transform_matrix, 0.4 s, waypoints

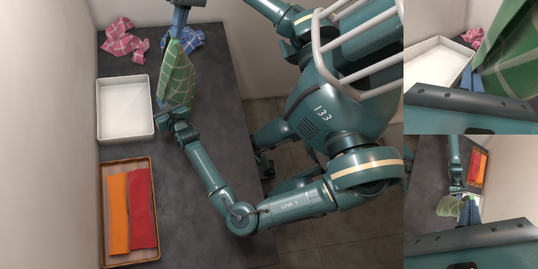R 450 -197 440, 29 48 -82, 79 37 49, 2. L 512 -197 107, 33 -88 -35, -94 -35 -1, 2. Camera 511 372 1063, -12 -40 -91, -99 15 6
right matrix: -0.543 0.788 0.291 0.450 0.793 0.368 0.485 -0.197 0.275 0.494 -0.825 0.440; gripper: 0.002
left matrix: 0.110 -0.938 0.328 0.512 -0.330 -0.345 -0.878 -0.197 0.938 -0.011 -0.348 0.107; gripper: 0.002

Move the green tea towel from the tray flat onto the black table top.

right matrix: -0.508 0.814 0.281 0.445 0.808 0.338 0.483 -0.200 0.298 0.472 -0.830 0.441; gripper: 0.000
left matrix: 0.122 -0.941 0.315 0.507 -0.388 -0.337 -0.858 -0.189 0.914 -0.018 -0.406 0.110; gripper: 0.000
